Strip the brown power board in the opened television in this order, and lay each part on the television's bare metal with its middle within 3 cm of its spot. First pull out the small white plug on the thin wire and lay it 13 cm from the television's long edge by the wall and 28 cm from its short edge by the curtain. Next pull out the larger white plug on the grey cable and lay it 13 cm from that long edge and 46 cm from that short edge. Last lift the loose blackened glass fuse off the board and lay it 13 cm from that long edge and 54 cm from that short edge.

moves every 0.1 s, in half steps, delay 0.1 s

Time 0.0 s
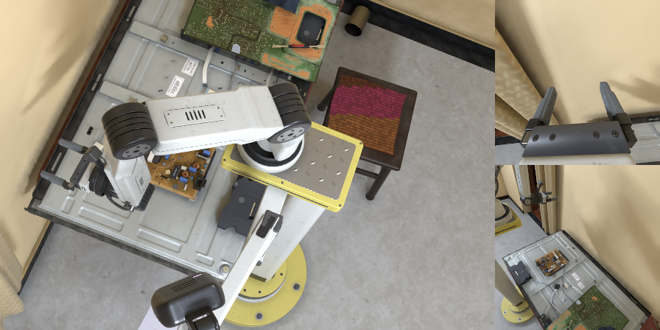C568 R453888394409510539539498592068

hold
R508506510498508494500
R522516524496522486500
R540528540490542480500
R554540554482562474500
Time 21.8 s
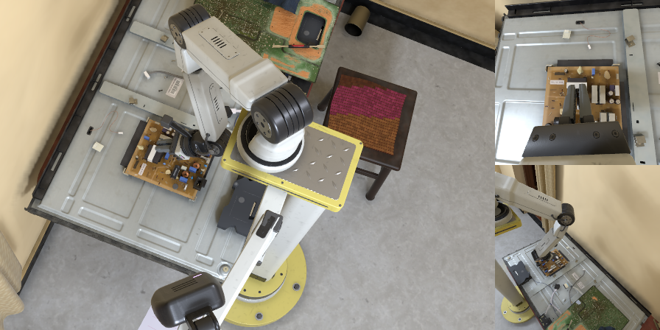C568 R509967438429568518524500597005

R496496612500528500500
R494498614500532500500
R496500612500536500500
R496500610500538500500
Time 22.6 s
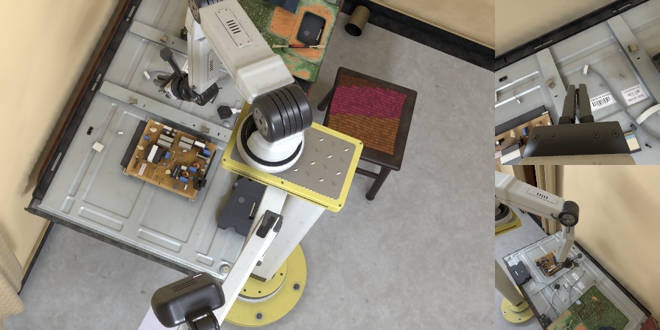C568 R507966485444568547565500576005

R494510608500514500500
R494522602500506500500
R498544582
R498560558
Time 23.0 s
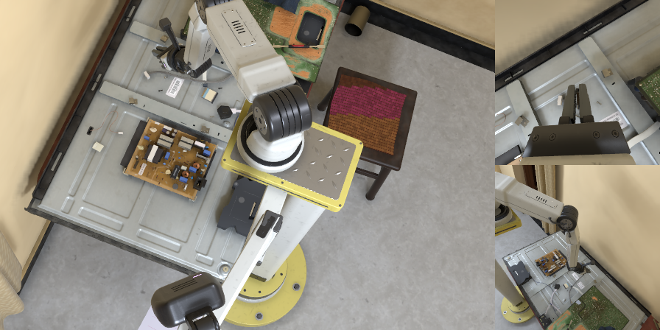C568 R505970507449568552572501570005

R500560532502502500500
R500546514
R500532504
R500520502
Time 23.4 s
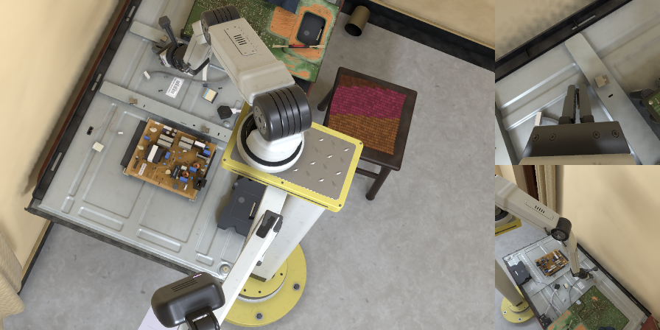C568 R505981513449568553572500569005

R500510500
hold
hold
R500500500500500500510
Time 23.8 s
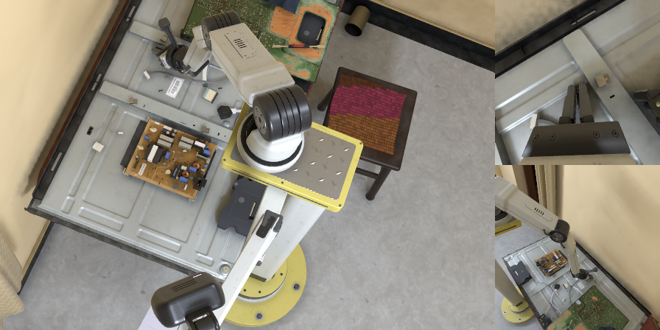C568 R505983513449568553572500569005

R500500500500500500509
hold
hold
hold
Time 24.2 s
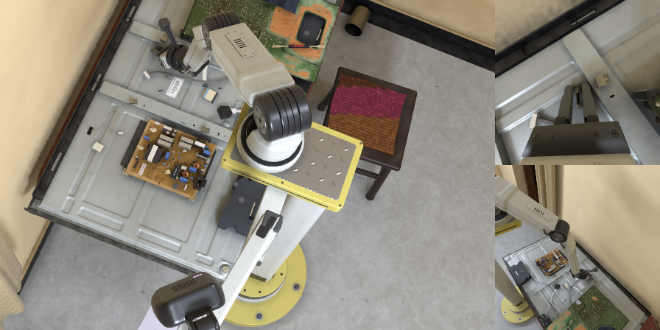C568 R505983513449568553572500569014

R500486498
R500468498500498500540
R504444490500496500540
R508428480500492502540
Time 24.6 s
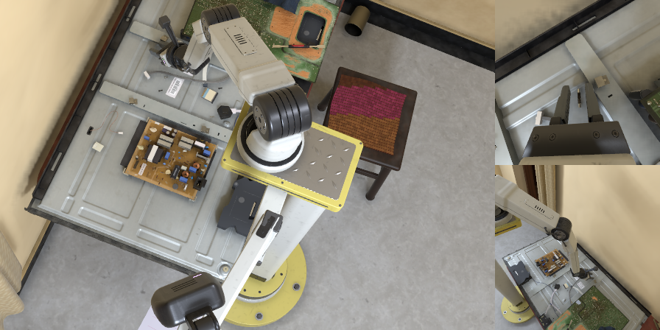C568 R505978513449568553571500570033

R516422464502488502524
R522426452504486504500
R524432444502488504500
R524438444502492502500
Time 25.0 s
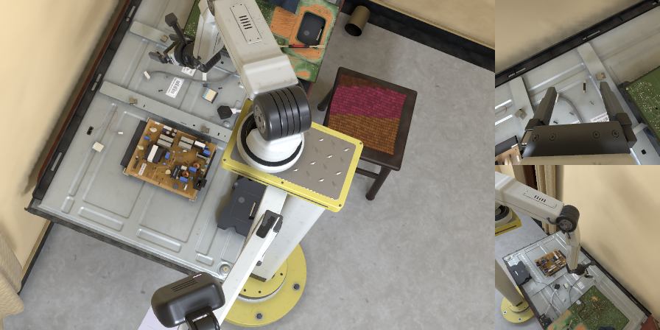C568 R509962505443566549566500576068

R520452452
R514468466
R508482484
hold
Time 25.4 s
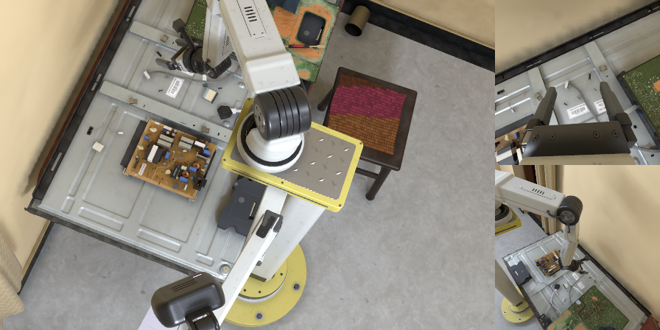C568 R513953496442565548564500577068

R500500500
hold
hold
hold
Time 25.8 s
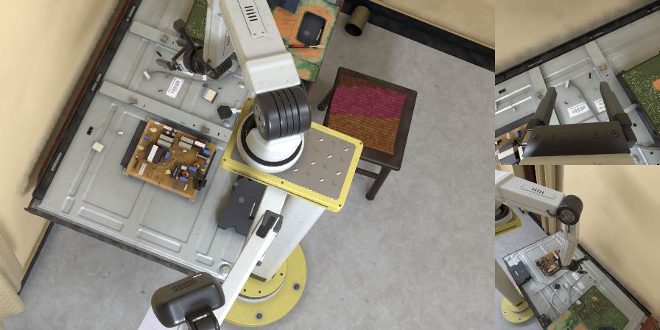C568 R513953496442565548564500577068

hold
hold
hold
hold
